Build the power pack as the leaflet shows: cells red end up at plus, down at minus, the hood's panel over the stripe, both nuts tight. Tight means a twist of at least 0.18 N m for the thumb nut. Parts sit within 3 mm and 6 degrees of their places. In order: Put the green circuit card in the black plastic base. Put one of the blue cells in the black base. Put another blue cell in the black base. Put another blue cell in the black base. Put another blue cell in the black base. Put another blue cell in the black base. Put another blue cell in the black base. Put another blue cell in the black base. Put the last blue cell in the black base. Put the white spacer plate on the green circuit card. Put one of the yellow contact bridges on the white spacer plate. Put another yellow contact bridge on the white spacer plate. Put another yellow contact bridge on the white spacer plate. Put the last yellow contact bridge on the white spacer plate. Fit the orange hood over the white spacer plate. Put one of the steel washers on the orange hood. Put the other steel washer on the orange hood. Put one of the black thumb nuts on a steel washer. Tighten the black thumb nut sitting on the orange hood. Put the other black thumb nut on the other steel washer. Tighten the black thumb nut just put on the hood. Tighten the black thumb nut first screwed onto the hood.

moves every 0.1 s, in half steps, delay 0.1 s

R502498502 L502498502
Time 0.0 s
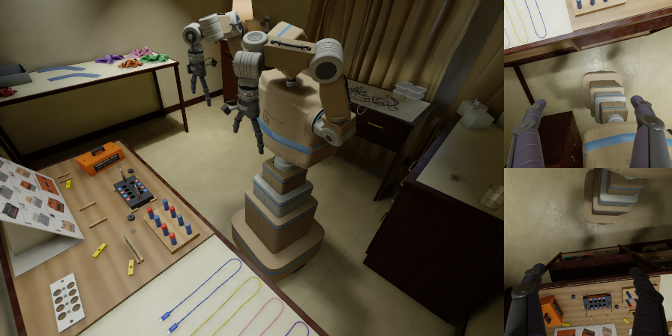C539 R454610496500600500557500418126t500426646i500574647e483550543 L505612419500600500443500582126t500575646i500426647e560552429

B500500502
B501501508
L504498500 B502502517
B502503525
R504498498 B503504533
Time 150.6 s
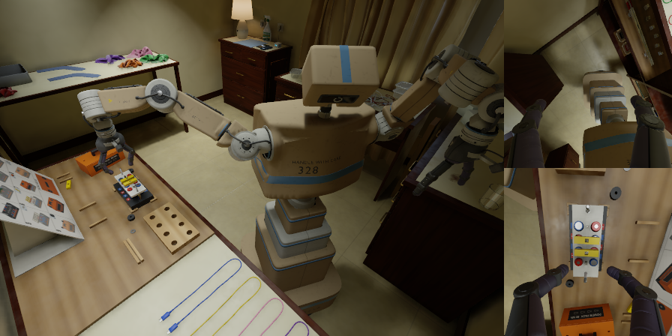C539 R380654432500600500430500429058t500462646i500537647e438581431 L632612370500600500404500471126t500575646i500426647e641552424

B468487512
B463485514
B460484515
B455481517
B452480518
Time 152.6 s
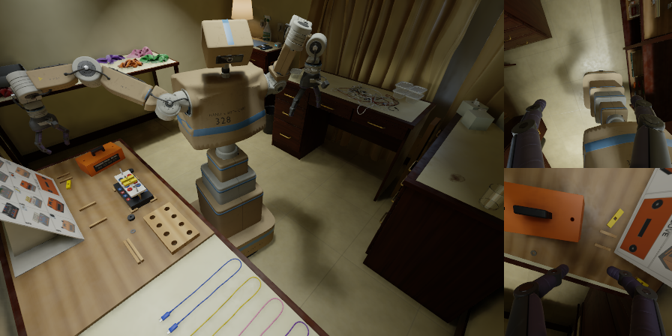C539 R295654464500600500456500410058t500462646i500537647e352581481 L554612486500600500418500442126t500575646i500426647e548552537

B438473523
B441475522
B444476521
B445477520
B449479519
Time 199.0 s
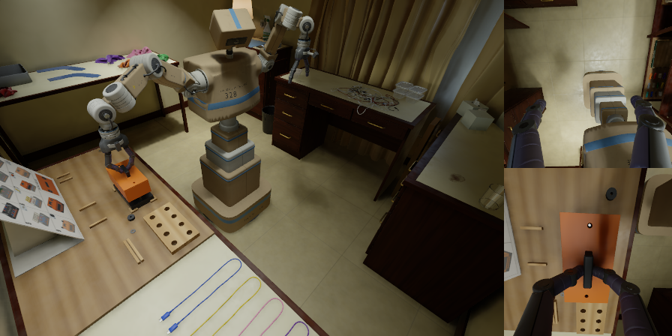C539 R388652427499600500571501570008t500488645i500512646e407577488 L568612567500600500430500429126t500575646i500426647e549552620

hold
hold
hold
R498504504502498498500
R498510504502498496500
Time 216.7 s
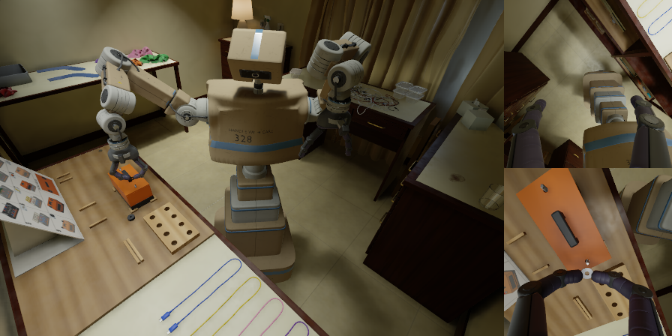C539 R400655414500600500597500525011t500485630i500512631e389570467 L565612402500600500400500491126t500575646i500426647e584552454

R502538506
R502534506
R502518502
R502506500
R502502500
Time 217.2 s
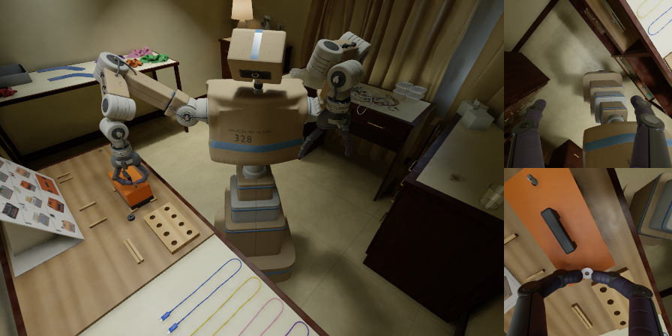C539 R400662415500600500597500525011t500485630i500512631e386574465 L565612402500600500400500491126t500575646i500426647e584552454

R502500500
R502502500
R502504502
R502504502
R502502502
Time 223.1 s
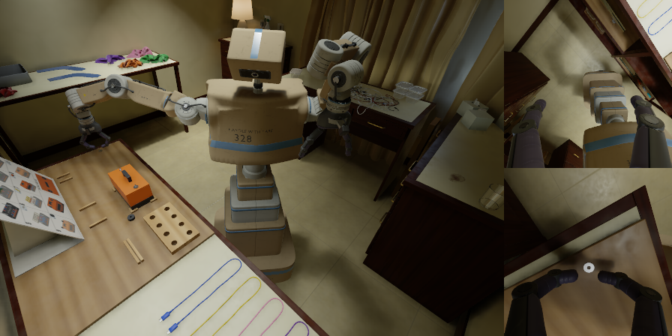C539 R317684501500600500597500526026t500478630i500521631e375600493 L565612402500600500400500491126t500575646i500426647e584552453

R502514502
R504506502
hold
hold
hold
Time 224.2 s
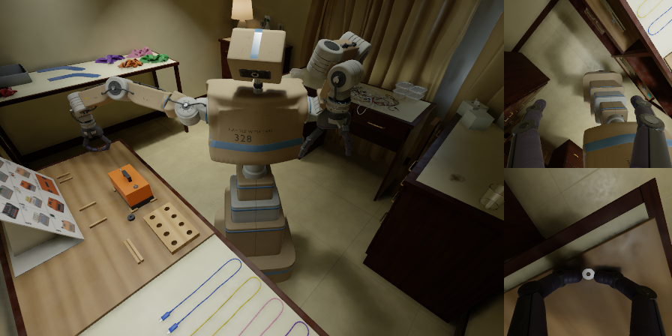C539 R317687501500600500597500526013t500485630i500514630e375602493 L565612402500600500400500491126t500575646i500426647e584552454

Rt500503500i500495500
Rt500500499i500498499
R502494500t500501499i500496498
R502490500t500501498
R502484502t500503499i500496498
R502476502
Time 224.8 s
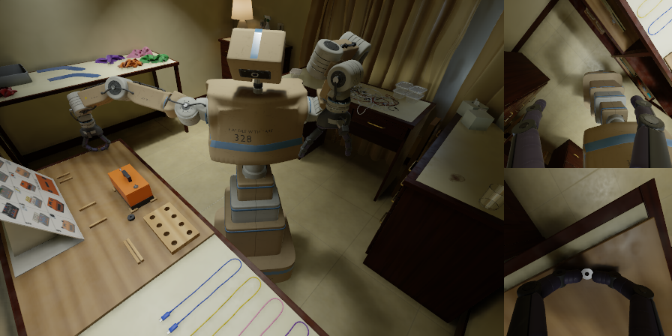C539 R317686501500600500597500526012t500484630i500513630e375601493 L565612402500600500400500491126t500575646i500426647e584552454

R504466502
R504458502
R502450502
R502454500
R502462502
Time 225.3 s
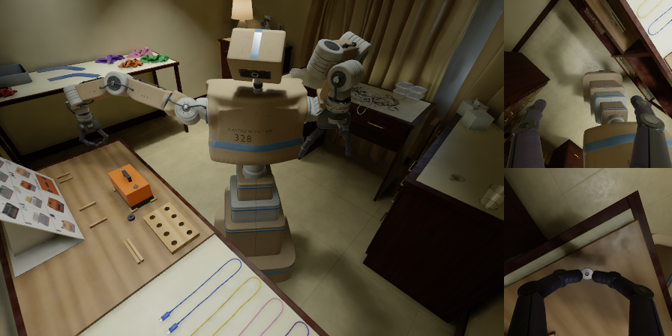C539 R317676501500600500597500526012t500485630i500513630e376595492 L565612402500600500400500491126t500575646i500426647e584552453

R504478502
R504490502
hold
hold
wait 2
R522490480
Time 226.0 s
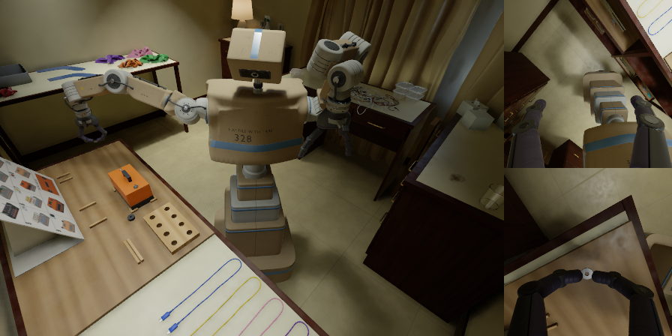C539 R317673501500600500597500526012t500485630i500513630e377594491 L565612402500600500400500491126t500575646i500426647e584552454

R543482457
R560472442
R567470433
R571470427
R569472427e523476520
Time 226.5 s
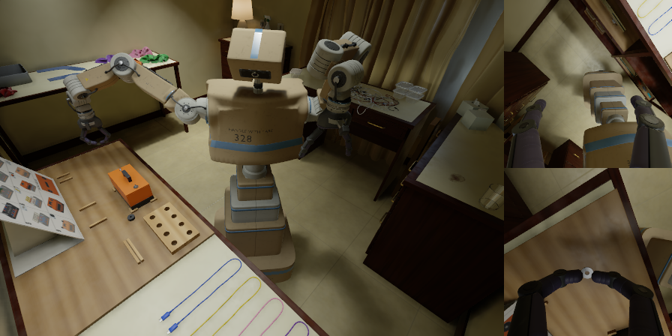C539 R332667485499600500597501526011t500485630i500512630e385580499 L565612402500600500400500491126t500575646i500426647e584552454

R569472429
R571472429
R571472427
R569474427
R571472427
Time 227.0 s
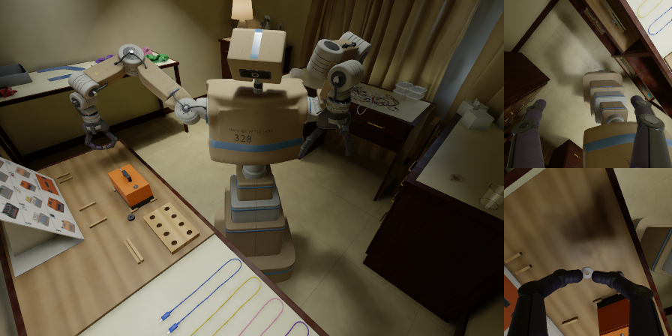C539 R350661466498600500597501526011t500485630i500512630e390575502 L565612402500600500400500491126t500575646i500426647e584552454

R571472427
R569472427
R571474427
R569476431
R565478437
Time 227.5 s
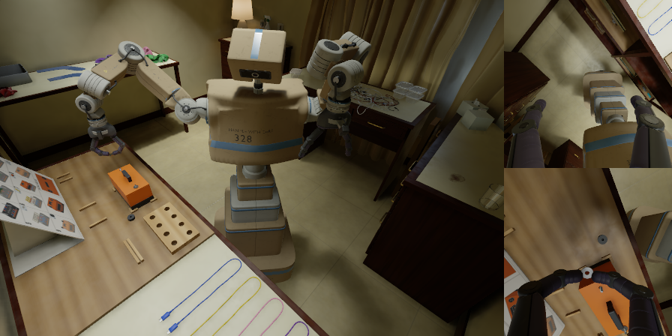C539 R368654447498600501597501526011t500485630i500512630e390572496 L565612402500600500400500491126t500575646i500426647e584552454

R550490451
R535500466e494496471
R517506483e499494482
R508506495e503494490
R504504502e500498496
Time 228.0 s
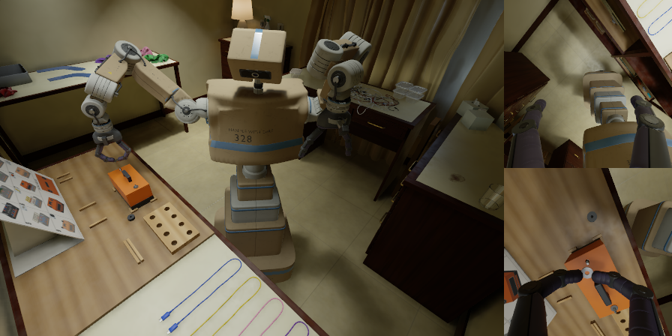C539 R376654439499600500597500526011t500485630i500512630e390570491 L565612402500600500400500491126t500575646i500426647e584552454

R502500502
hold
hold
hold
R502518502
R502538502
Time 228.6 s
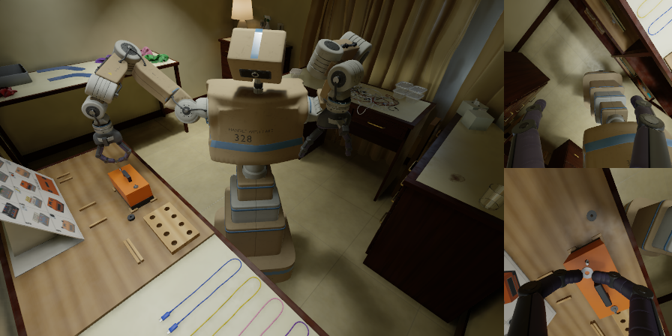C539 R376656439500600500597500526011t500485630i500512630e389571490 L565612402500600500400500491126t500575646i500426647e584552454

R500534502
R502518502500500500500
R504506502
R504502500
R502502500
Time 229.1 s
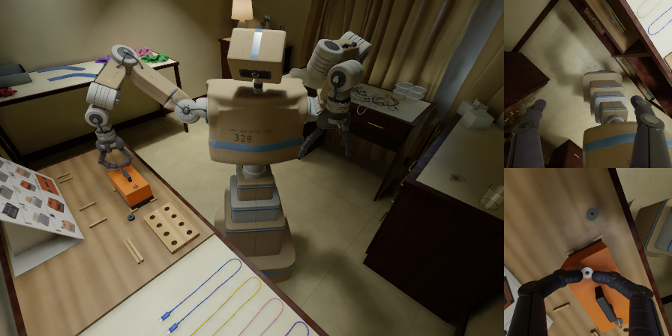C539 R376662439500600500597500526011t500485630i500512630e386574490 L565612402500600500400500491126t500575646i500426647e584552454

R500502500
R502504502
R502504502
hold
R502498502
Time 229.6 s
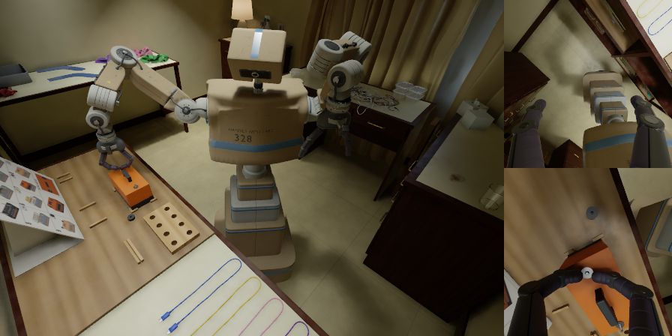C539 R376664438500600500597500526011t500485630i500512630e386575489 L565612402500600500400500491126t500575646i500426647e584552454

hold
hold
R502502502
R502508502
hold
R502500502
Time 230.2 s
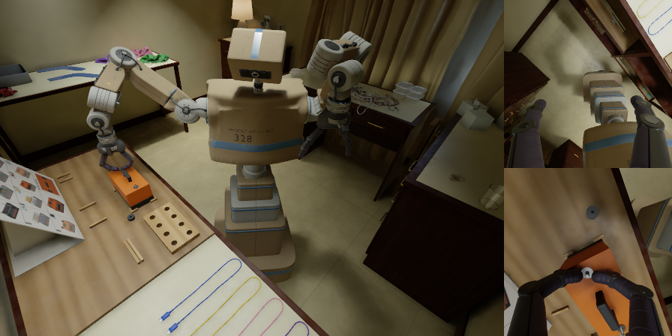C539 R376665438500600500597500526011t500485630i500512630e385576489 L565612402500600500400500491126t500575646i500426647e584552454

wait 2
Rt500501499i500498499
Rt500499500i500499500
R502496502t500498500i500502500
Rt500495500i500505500
Rt500494500i500509500
hold
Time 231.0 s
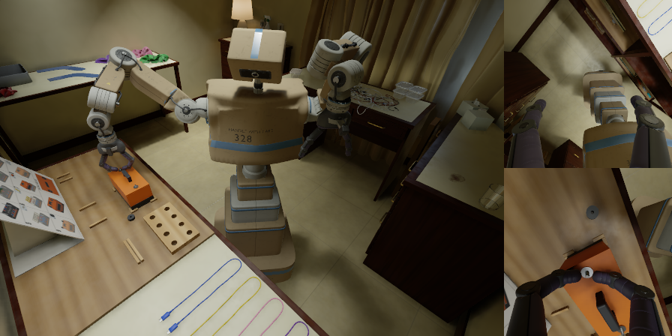C539 R376665438500600500597500526019t500481630i500516630e385575489 L565612402500600500400500491126t500575646i500426647e584552454

hold
hold
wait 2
R502490502
R502476502
R502458502
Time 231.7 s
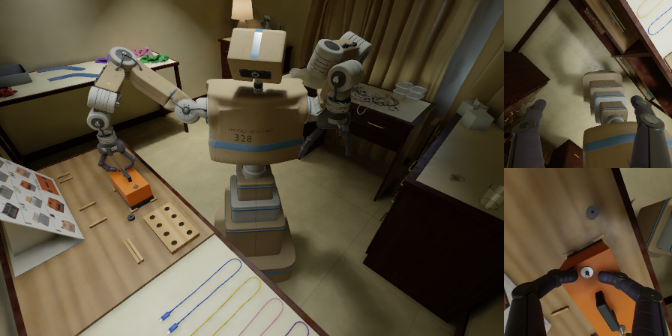C539 R376664438500600500597500526026t500478630i500521630e386575489 L565612402500600500400500491126t500575646i500426647e584552454

R502444502
R502444502
R502456502
R500470502
hold
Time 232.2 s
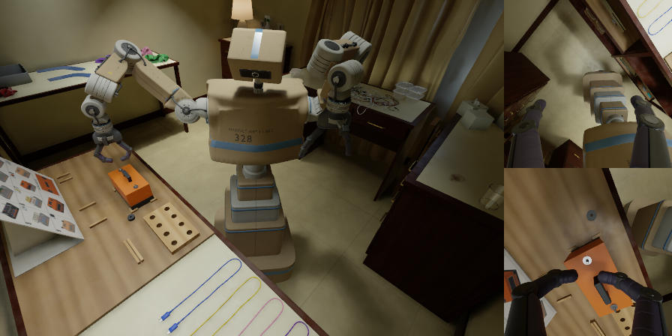C539 R376652438500600500597500526026t500478630i500521630e391569490 L565612402500600500400500491126t500575646i500426647e584552454

R502494502
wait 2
Rt500498502i500502502
Rt500488510i500513511
Rt500471517i500532518
Rt500459515i500541515
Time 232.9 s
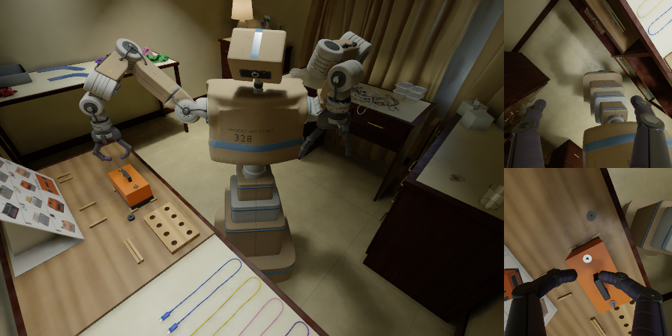C539 R376651438500600500597500526050t500466640i500533641e391569490 L565612402500600500400500491126t500575646i500426647e584552454

Rt500460506i500537506
Ri500525499
Rt500488498
hold
hold
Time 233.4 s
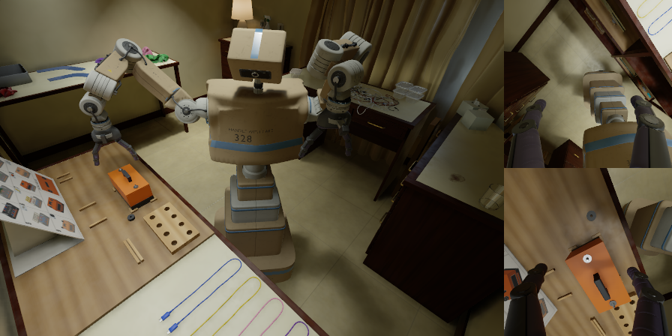C539 R376651438500600500597500526126t500426646i500573647e391569490 L565612402500600500400500491126t500575646i500426647e584552454

Ri500501500
R507488492500496500500t500512500i500488500
R514468477500488500500
R525466456500480500500t500511499
R535484434500472500500t500507499i500490499
R540502423498466498500t500506500i500489500
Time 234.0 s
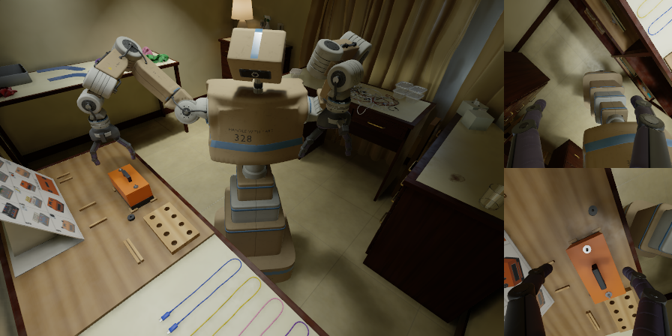C539 R381647429500600501592500539104t500439646i500560647e392565482 L565612402500600500400500491126t500575646i500426647e584552454

R540508421498464498500t500506500i500489500
R542510421498464500500t500506500i500488500
R542510419498464500500t500507500i500488500e504506420
R542510419498464500500t500507500i500488500e508510420
R540514423498464500500t500508500i500488500e510512422
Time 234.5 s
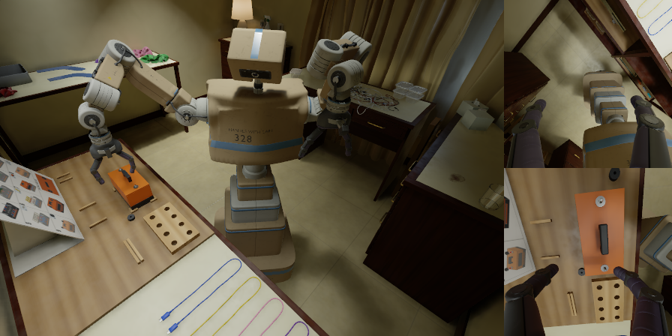C539 R390650409500600501576499565079t500448646i500544647e394566461 L565612402500600500400500491126t500575646i500426647e584552454

R535528434498466500500t500508500i500488500e505520430
R528552448496470500500t500508500i500488500e496530440
R516572469496480500500t500508500i500495500
R507584488t500511500i500495500
R502578500498498500500t500512500i500496500
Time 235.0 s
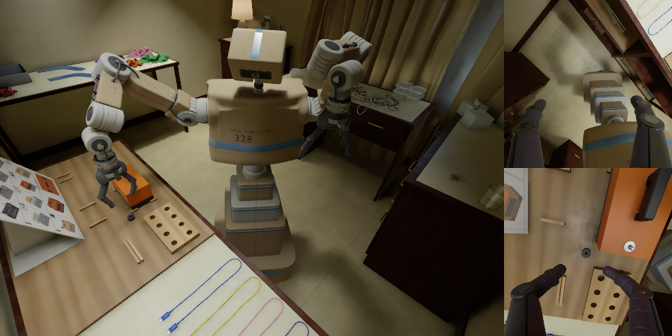C539 R397666395500600501558499582051t500462646i500530647e393573446 L565612401500600500400500491126t500575646i500426647e584552454

R502556502t500512500
R502532502t500502499i500493498
R502512504t500504500i500499500
R502502504
hold
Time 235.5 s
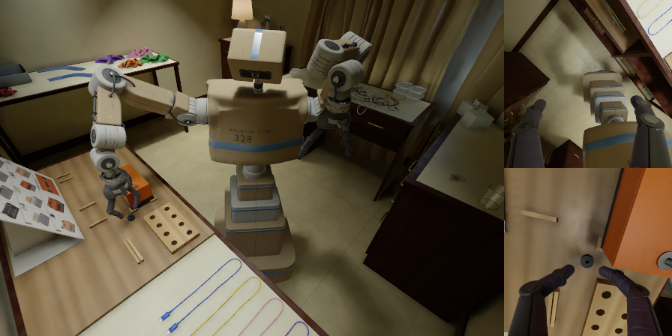C539 R397675395500600500558500582036t500471646i500524646e391578444 L565612402500600500400500491126t500575646i500426647e584552454

hold
hold
R500510500
R500524500
R500528500
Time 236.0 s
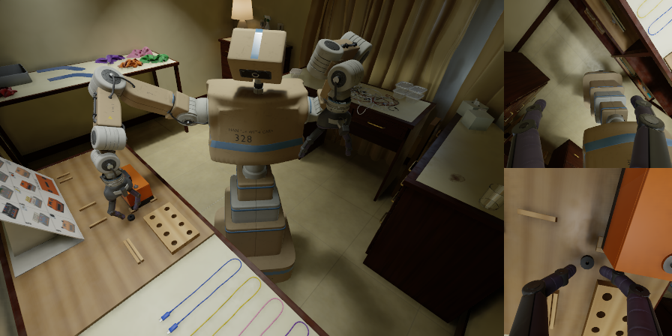C539 R397678395500600500558500582035t500474646i500526647e391579443 L565612402500600500400500491126t500575646i500426647e584552454

R500524500
R500518502
R502512502
hold
R502498502
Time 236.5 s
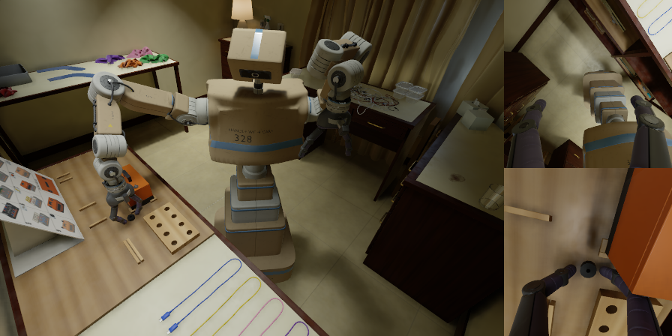C539 R397683394500600500558500582035t500474646i500526647e390582441 L565612402500600500400500491126t500575646i500426647e584552454

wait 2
Rt500505500i500495500
hold
Rt500505500i500495500
Rt500506500i500495500
Rt500505500i500495500
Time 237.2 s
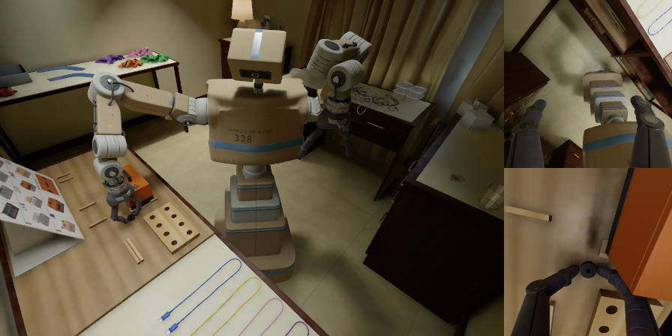C539 R397683394500600500558500582024t500480646i500520647e390582441 L565612402500600500400500491126t500575646i500426647e584552454

Rt500505500i500495500
Rt500502499i500496499
Rt500506497i500491496
Rt500510496i500485494
Rt500512495i500484493
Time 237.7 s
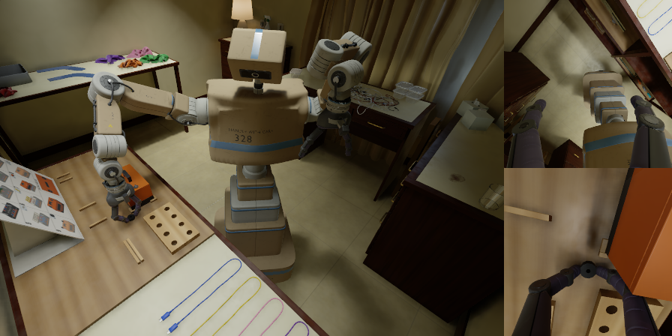C539 R397683394500600500558500582019t500482646i500518646e390582441 L565612402500600500400500491126t500575646i500426647e584552454

R502488502i500484494
R502476502t500511496
R502456502
R502432504
R502428504
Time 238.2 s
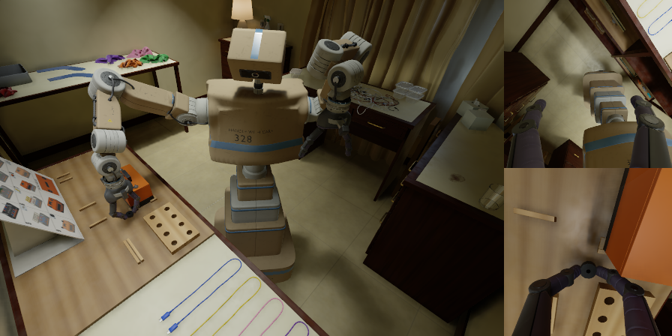C539 R397674394500600500558500582019t500483646i500518646e391577444 L565612401500600500400500491126t500575646i500426647e584552454

R502446502
R502470502
hold
hold
R502496502
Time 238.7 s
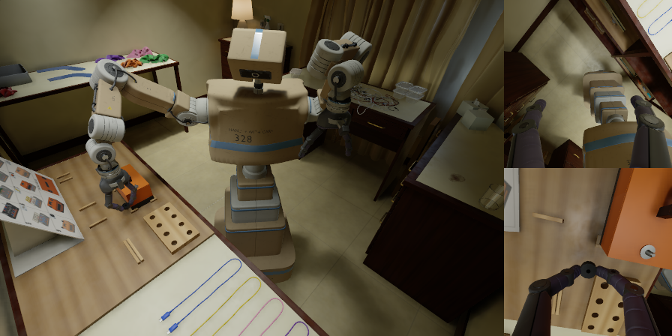C539 R397667394500600500558500582019t500483646i500518646e393574446 L565612401500600500400500491126t500575646i500426647e584552454

hold
R502482504500498500500
R501460510500496500500
R505444520500482500500
R506442531500458500500
R507448539500440500500
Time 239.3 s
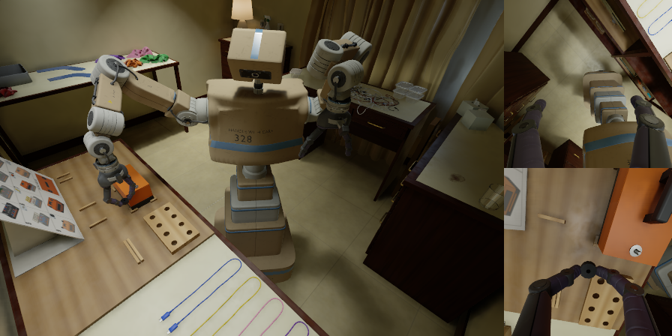C539 R398659397501600500549500587019t500483646i500518646e394569452 L565612402500600500400500491126t500575646i500426647e584552454

R507456547500434502500e501482542
R508462553502432502500e491494545
R510466557502432500500
R510474551502442500500
R509486543502456500500
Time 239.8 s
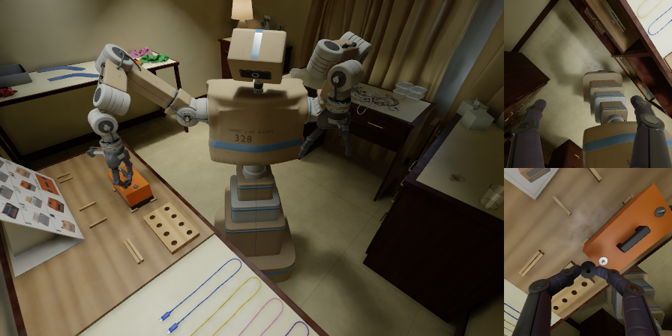C539 R399649409500600499491501600019t500483646i500518646e393566465 L565612402500600500400500491126t500575646i500426647e584552454

R506496531502472500500
R503502514
R502504504
R502502502
R502500502
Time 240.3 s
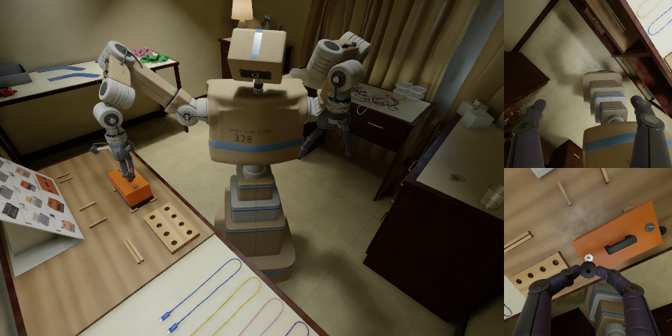C539 R400650414500600500474500597019t500483646i500518646e392566468 L565612401500600500400500491126t500575646i500426647e584552454

hold
hold
hold
R502522504
R500544504
R502540504
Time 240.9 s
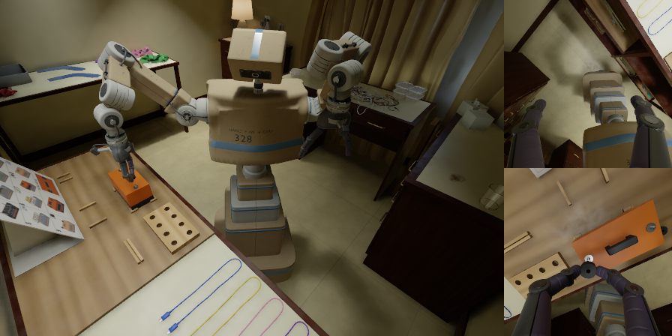C539 R400655414500600500475500597019t500483646i500518646e390568467 L565612402500600500400500491126t500575646i500426647e584552454

R502518502
R502506502
R502502502
R502502502
R502502502
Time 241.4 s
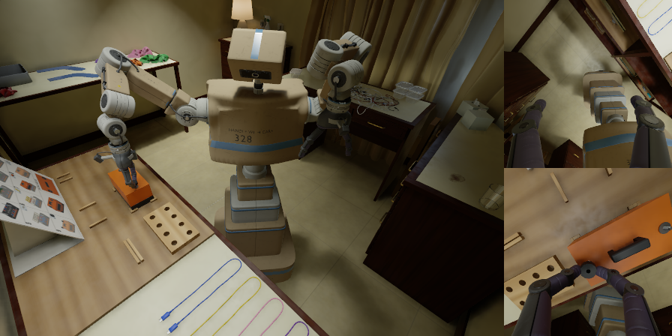C539 R400658414500600500475500597019t500483646i500518646e389570466 L565612402500600500400500491126t500575646i500426647e584552454

R502504502
R502506504
hold
hold
R502496502
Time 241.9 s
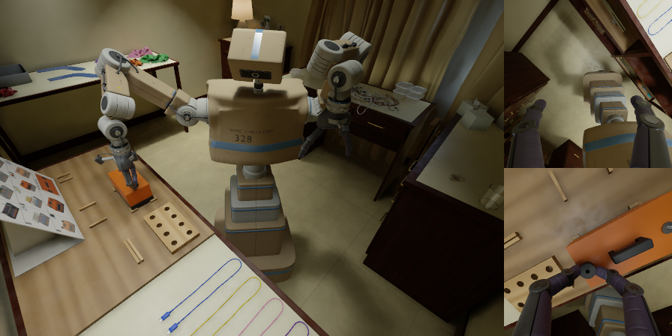C539 R400660414500600500474500597017t500483646i500517646e388571466 L565612401500600500400500491126t500575646i500426647e584552454

hold
R502496502498506500500t500513495i500482493
R502496502500544500500t500515494i500480492
R500496502500586500500i500479491
R500498502500610500500
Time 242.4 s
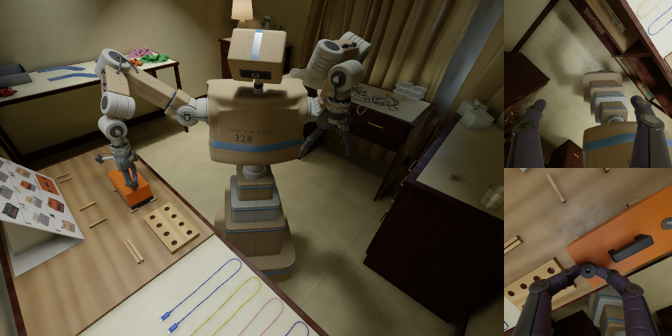C539 R400660414500600500496500600018t500483646i500517646e387572466 L565612402500600500400500491126t500575646i500426647e584552454

R502498502500612500500
R502496502500610500500
R500496502500612500500
R500498502500610500500e498504496
R500498502500614500500e506490498
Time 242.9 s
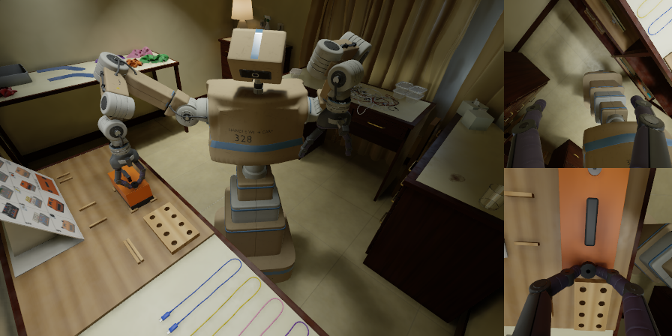C539 R400660414500600500583500556018t500483646i500518646e386574466 L565612402500600500400500491126t500575646i500426647e584552454

R502496502500612500500
R502496502500612500500
R500498502500610498500
R500496504498610498500e498504500
R502496502500610500500e508488501
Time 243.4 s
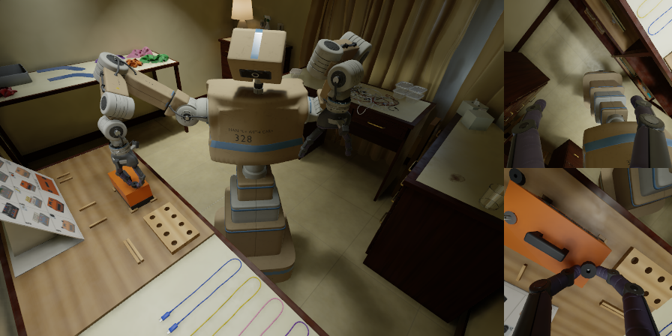C539 R399660414501600499586499449018t500483646i500518646e385574466 L565612402500600500400500491126t500575646i500426647e584552454

R502498502500612500500
R502498502500612500500
R502496502500610500500
R502496502500612500500
R502498502500612500500e504494498
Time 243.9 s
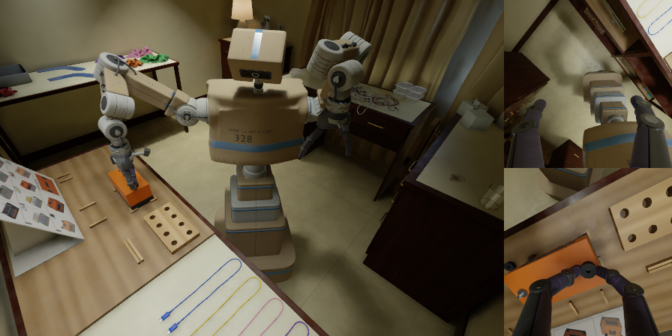C539 R399660414500600500511500401018t500483646i500518646e385575465 L565612402500600500400500491126t500575646i500426647e584552454

R502498502498610500500e510486501
R502496502498604500500
R502496502500566500500
R500498502500526500500
hold
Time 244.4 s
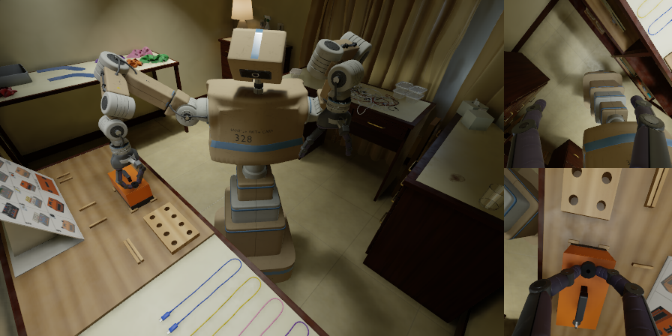C539 R400660415500600500436500423018t500483646i500518646e386573466 L565612402500600500400500491126t500575646i500426647e584552454

hold
Rt500512496i500484494
Rt500504499i500494499
Rt500499500i500501500
Rt500497500i500503500
Rt500495500i500505500
Rt500494500i500507500
Ri500505500
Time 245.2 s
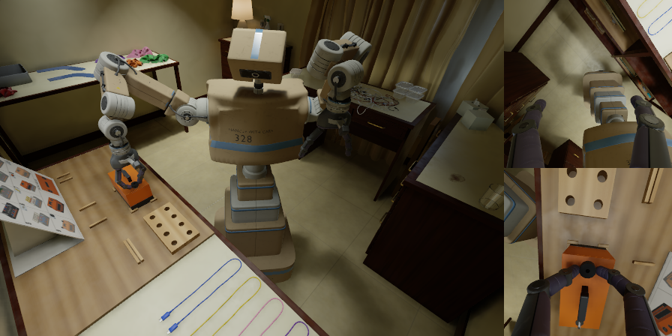C539 R399660414500600500436499423026t500478646i500521646e386574466 L565612402500600500400500491126t500575646i500426647e584552454

Ri500502500
R504494502500492500500
R504492502500454500500
R502492502500414500500
R502492502500392500500t500501500
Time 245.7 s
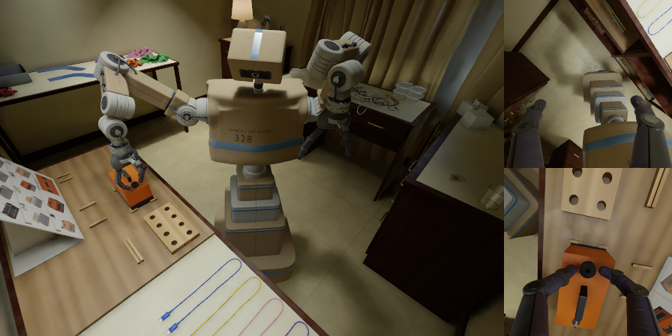C539 R400659414500600500455500411033t500474646i500524646e387573466 L565612402500600500400500491126t500575646i500426647e584552454

R502492502500390500500
R502494502500388500500
R502496502500388502500
R502496502500386502500
R502496502500388500500
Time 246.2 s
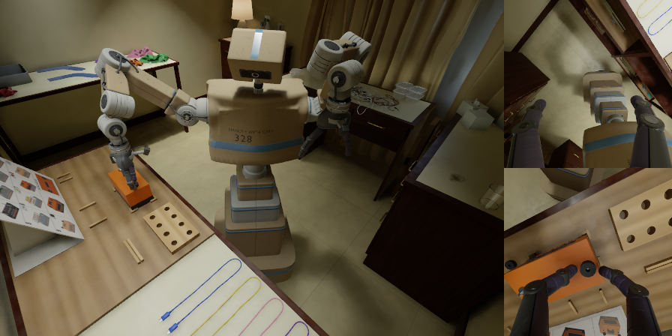C539 R400659414500600500561500421032t500475646i500524646e389570466 L565612402500600500400500491126t500575646i500426647e584552454

R502496502500392500500
R502496502500390500500e512486497
R502496502500388500500
R502496502500390502500
R502496502498386502500
